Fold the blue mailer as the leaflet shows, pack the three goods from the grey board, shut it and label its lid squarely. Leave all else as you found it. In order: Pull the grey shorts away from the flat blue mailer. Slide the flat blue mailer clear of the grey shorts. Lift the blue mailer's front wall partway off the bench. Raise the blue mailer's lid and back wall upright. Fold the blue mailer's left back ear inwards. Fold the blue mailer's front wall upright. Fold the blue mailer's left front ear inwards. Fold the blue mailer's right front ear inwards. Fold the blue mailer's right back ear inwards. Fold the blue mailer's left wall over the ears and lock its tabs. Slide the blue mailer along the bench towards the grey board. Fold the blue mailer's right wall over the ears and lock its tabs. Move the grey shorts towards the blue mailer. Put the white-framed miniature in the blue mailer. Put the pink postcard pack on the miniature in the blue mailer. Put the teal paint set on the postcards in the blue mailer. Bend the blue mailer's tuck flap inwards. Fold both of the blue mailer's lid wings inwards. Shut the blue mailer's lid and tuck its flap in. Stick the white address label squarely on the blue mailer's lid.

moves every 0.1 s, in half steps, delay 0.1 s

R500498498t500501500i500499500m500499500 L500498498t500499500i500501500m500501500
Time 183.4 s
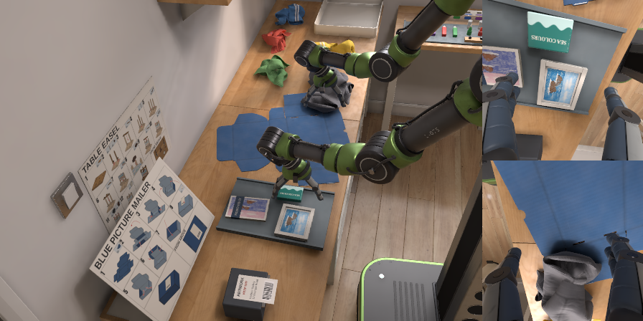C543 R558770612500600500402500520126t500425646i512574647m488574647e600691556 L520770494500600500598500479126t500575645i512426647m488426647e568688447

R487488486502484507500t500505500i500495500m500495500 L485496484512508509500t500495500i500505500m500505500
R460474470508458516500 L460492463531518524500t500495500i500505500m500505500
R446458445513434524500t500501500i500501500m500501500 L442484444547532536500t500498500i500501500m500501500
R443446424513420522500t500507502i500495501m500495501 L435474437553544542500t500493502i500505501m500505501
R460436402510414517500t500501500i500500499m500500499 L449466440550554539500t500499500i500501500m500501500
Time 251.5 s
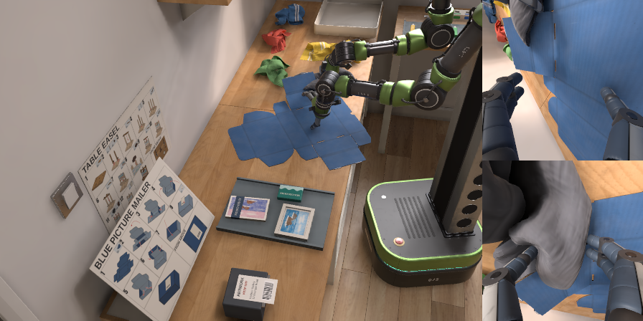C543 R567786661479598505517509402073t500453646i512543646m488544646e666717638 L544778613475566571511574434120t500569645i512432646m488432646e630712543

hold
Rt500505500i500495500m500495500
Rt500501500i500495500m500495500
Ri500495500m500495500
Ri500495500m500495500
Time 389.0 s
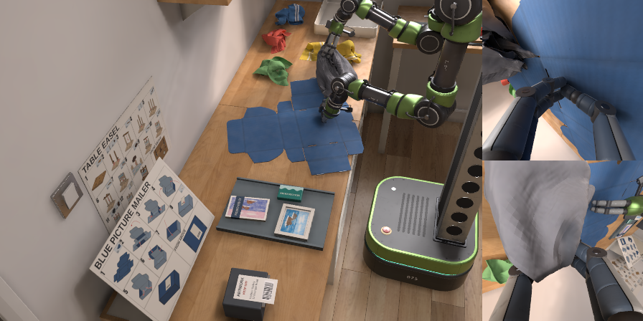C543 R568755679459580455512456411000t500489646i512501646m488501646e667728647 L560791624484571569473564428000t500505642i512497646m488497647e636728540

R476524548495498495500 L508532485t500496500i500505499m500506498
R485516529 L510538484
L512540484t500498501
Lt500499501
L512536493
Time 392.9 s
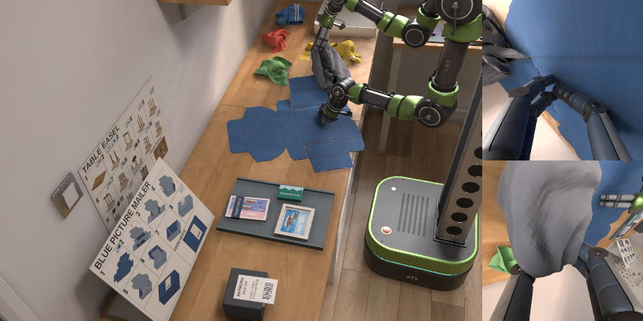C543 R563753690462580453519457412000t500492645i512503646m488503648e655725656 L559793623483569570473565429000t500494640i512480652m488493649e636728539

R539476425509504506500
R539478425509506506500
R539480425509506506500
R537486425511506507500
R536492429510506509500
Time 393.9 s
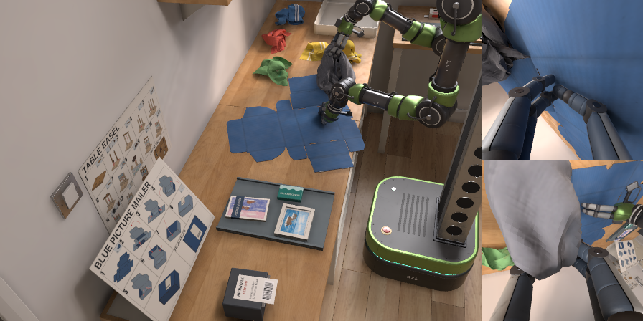C543 R574748667452581465516469406000t500492645i512502646m488503648e678728641 L559793623483569570473565429000t500494640i512480652m488493649e636728539

hold
hold
hold
R496502499
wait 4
L512520486
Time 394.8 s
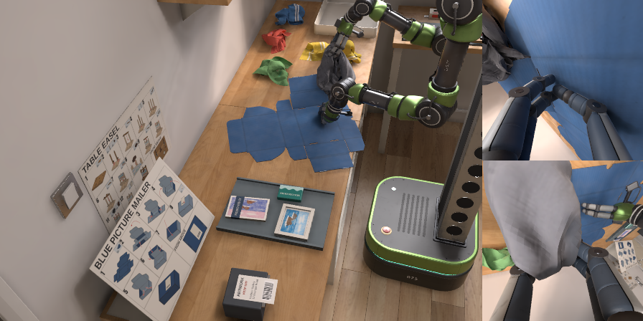C543 R574748667453581464516468407000t500492645i512502646m488503648e678728641 L559793623483569570473565429000t500494640i512480652m488493649e636728539

L511506488
L508488494494502501500
R499498498 L502470509496500507500
L488444538498498518500t500503502
L479426567502494527500m500506497
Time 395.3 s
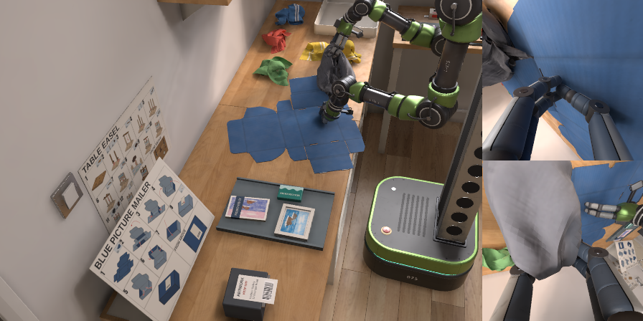C543 R573748667453581464516468407000t500492645i512502646m488503648e678729641 L560791622483571569472563428000t500499642i512493648m488497647e637729539

L475434586502494523500t500505503i500502499m500499499
L479458592t500505503
L482480590501500506500
L485492587t500504502i500503498m500501499
L488502575
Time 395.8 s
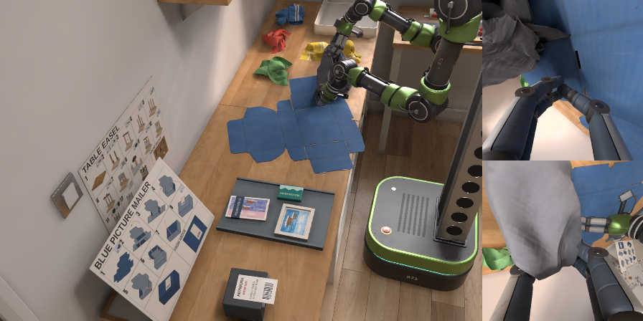C543 R573748667453581465516468407000t500492645i512502646m488503648e678729641 L555781640473567569466560428000t500501644i512494648m488496647e631728546

L493510562m500501499
L497520547
L500526535
L498528524
L499530520t500504501
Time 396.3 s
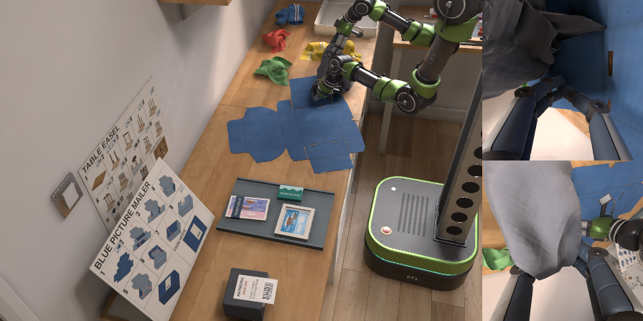C543 R573748667453581465516468407000t500492645i512502646m488503648e678728641 L553784651473567569466560428000t500501643i512494648m488496647e625726555

L501532515m500500499
L501532511
L502530507t500503501i500504498m500501499
L503530503t500502501i500505499m500504499
L504532499i500505499
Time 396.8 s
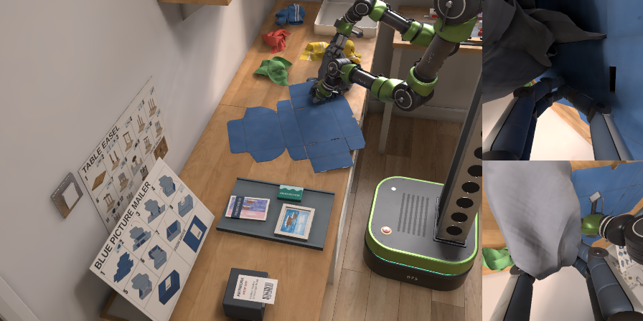C543 R574748667453581465516468407000t500492645i512502646m488503648e678728641 L553789654473567569466561428000t500501642i512494647m488496647e623725558

L505536495m500503499
hold
Lm500502499
hold
hold
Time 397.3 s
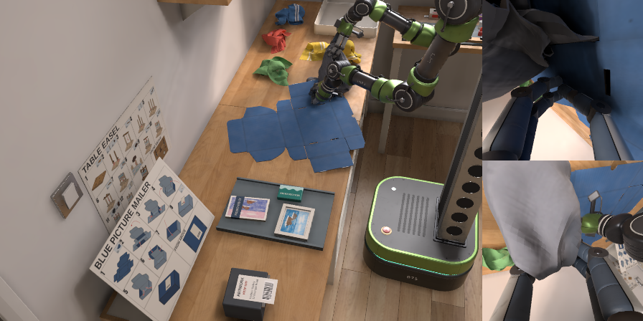C543 R574748667453581465516469406000t500492645i512502646m488503648e678728641 L553789654473566571466562429000t500501643i512491647m488497647e623725558

R491488496 L509534498t500503501
R484478490500500502500 L510536494m500501499
R477468486 L508540492
R477466486499500504500 L509542490
R480468491 Lt500501500i500512498m500503499
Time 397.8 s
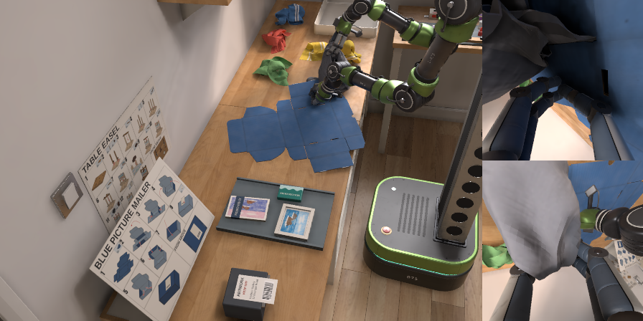C543 R571745665452580465517469406000t500492645i512502646m488503648e676728642 L553790653473565571466563430000t500501642i512489647m488497647e623726558

R487472495 Lt500500501m500504498
R492474498
R494474501500500502500 L511540497t500500501m500505498
R496474501
R496472501
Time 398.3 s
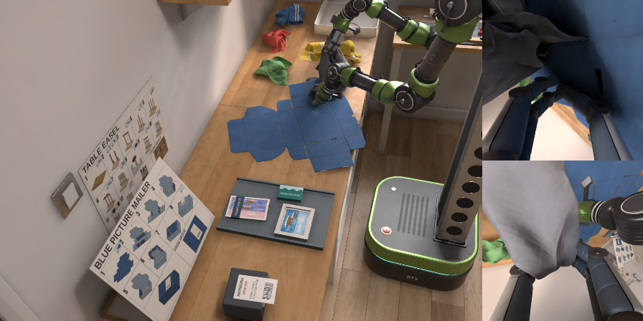C543 R569741663451580464517468407000t500492645i512502646m488503648e673728643 L553790653473564572466563430000t500499642i512485649m488496647e623726557

R498470500 Lt500501501
R496468499
R498466500501500504500 Lt500501501m500507497
R498464501
R500468502i500483491 Lt500502502
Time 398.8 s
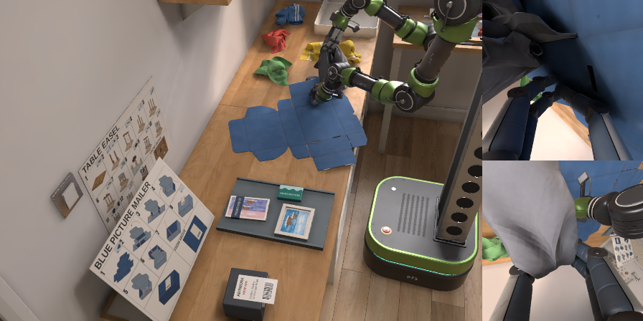C543 R568738663451580464517468407000t500491645i512501646m488502648e671728644 L553790653473564572466564431000t500497641i512481651m488496647e623726557

Lm500507497
hold
hold
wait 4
R504476501 L511540490
R504472499 L511542488
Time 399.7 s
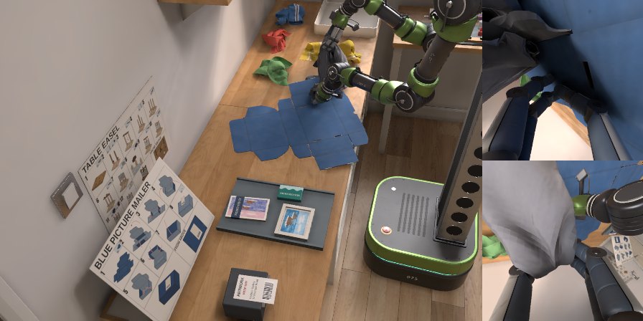C543 R567737663451579464517468407000t500490646i512501646m488501647e670728644 L553790654473564572466564431000t500496641i512478651m488495648e624726557

R502468499 L511544488
R502468499 L512548486
R500466498 L512550486
R500464498
R502462500 L514550487
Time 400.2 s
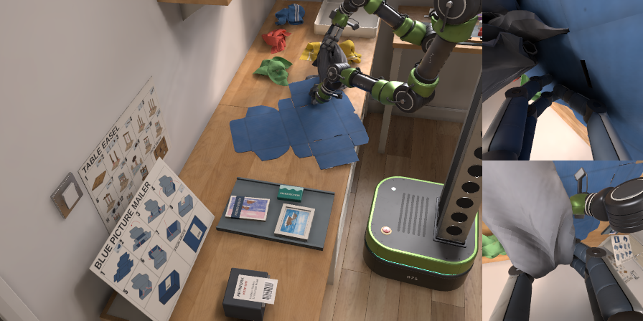C543 R567735662451579464517468407000t500488646i512500646m488501647e669728644 L553790653473563573466564431000t500495641i512476652m488494648e624726557

R502462500
Rt500527485
hold
hold
hold
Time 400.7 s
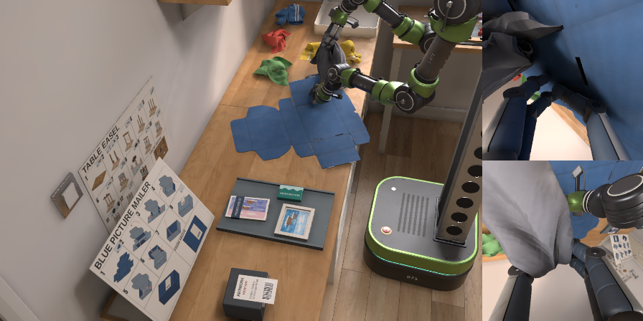C543 R566733661451579464517468407000t500487647i512499646m488500647e667728645 L553790653473562573466565432000t500493640i512472652m488493648e624726557

hold
R503472503
R503470503
R501468502
R501468502
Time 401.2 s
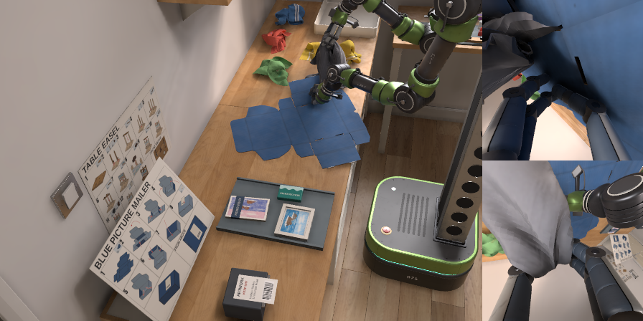C543 R566733661451579464517468407000t500487647i512499646m488500647e667728645 L553790653473562574466566432000t500493640i512471653m488493648e624726557

R501468502
R501468502
R501468502
R501468502
R502468500
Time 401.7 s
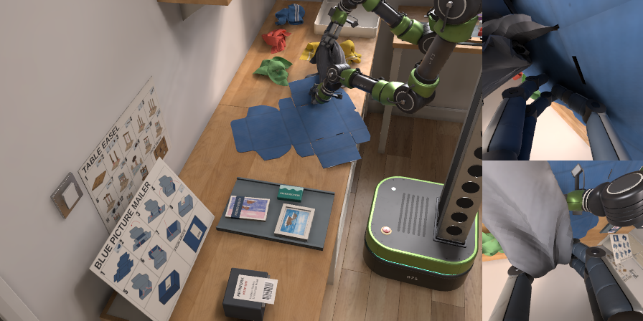C543 R566732661451579464517468407000t500487647i512499646m488500647e666728645 L552790653473562574467566433000t500492639i512470653m488493648e624726556

hold
hold
R503472503
hold
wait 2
R511492507501498502500
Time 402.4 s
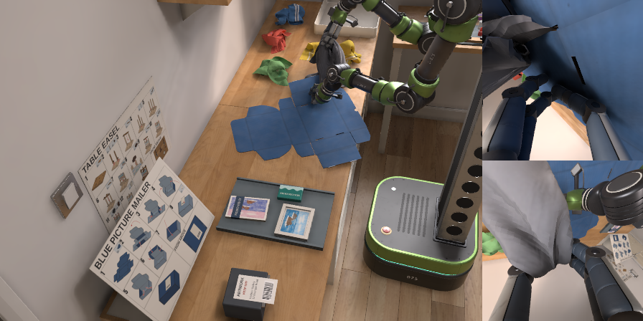C543 R565731661451579464517468407000t500487647i512499646m488500647e665728645 L552790653473562574467566433000t500492639i512469653m488493648e624726556

R517514513501496502500
R525534516502494500500 L514552487
R528544519502494499500 L513548489
R528550519502494499500
R529556515503494497500 L511538490
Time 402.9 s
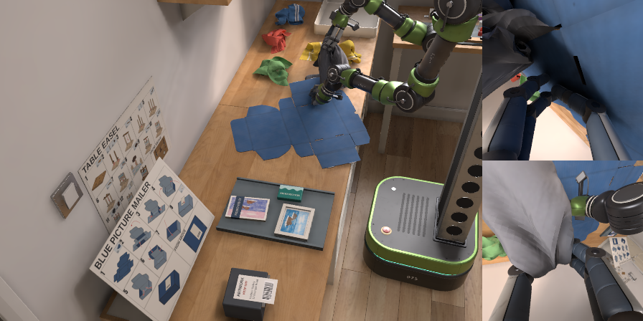C543 R568738664453580462520468407000t500487647i512499646m488500647e670728644 L553792653473563572466564431000t500492639i512471653m488493648e624726557

R537558499501494494500 L509536490
R547556479500496490500
R555554462499496487500t500526486m500483490
R557550452499498487500
R556548448499498487500 L509536490
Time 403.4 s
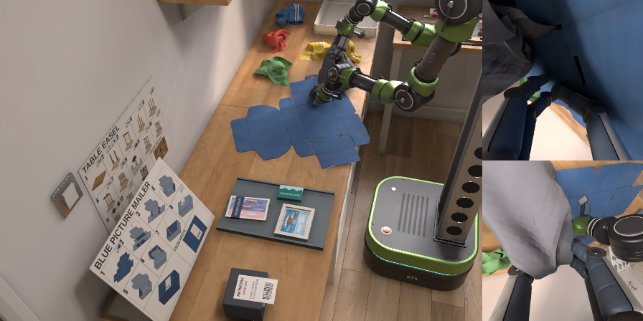C543 R577749661458582461521467408000t500488646i512500646m488499646e678728641 L553792653473564572466563431000t500492639i512471653m488493648e623725558

R556548450499498487500
R551550451499498489500
R549556450499498489500
R545560451
R541564450499500494500
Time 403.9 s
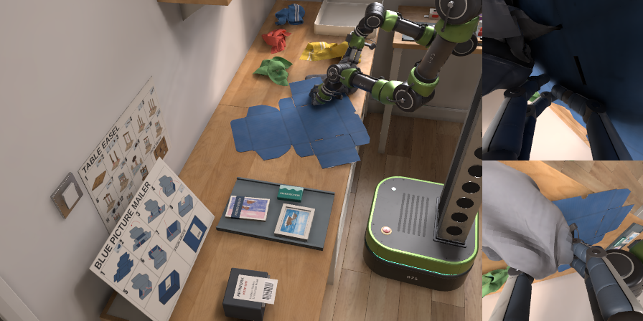C543 R588759650464585460520465408000t500488646i512500646m488499646e691727639 L553792653473564572466563431000t500493639i512471653m488493648e623726558

R539566452499500494500
R536562455
R531544465
R525524475
R521508482
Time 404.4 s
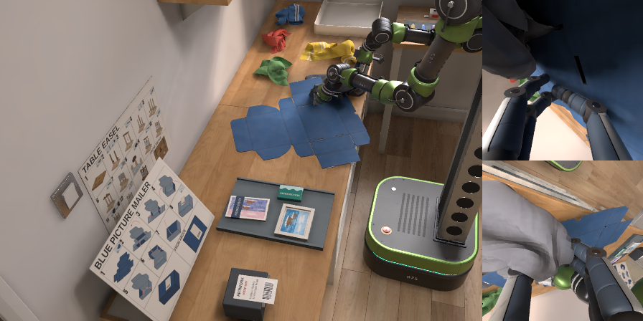C543 R595770641467586460519465408000t500488646i512500646m488499646e701725640 L553792653473564572466563431000t500493639i512471653m488493648e623726558

R520502486
R520498486
R520498486
R520498484
R520498484
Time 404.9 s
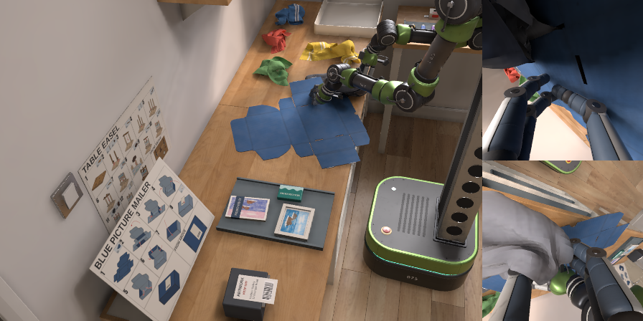C543 R599771638467586461519465408000t500488646i512500646m488499646e706724641 L553792653473564572466563431000t500493640i512472653m488493648e623726558

R520498484
R522498485
R517498488
hold
hold
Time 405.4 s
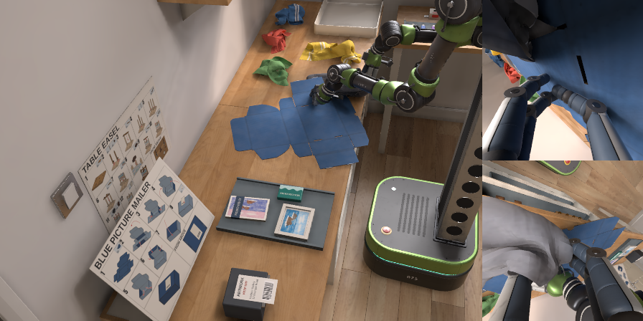C543 R602771636466585461519465408000t500488646i512500646m488499646e710722642 L554792653474564572465563431000t500493640i512472653m488493648e623726557

hold
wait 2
R490490516499502496500
R472480536499506496500
R462468554499506498500
R462458561498506501500
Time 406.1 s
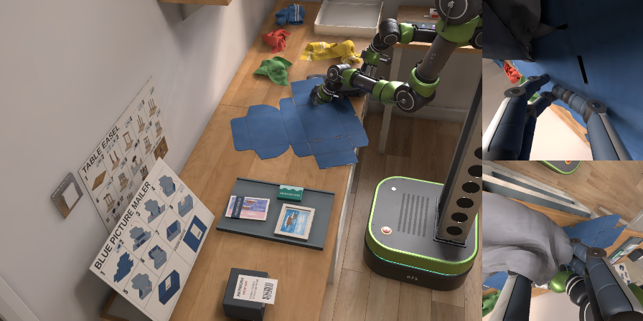C543 R600769639466586461517465408000t500488646i512500646m488499646e708723641 L554792653474564572465563431000t500493640i512472653m488493648e623726557

R468450564499504504500
R473444567499502506500
R475440568499500506500
R475440566498500508500
R473444561500500508500
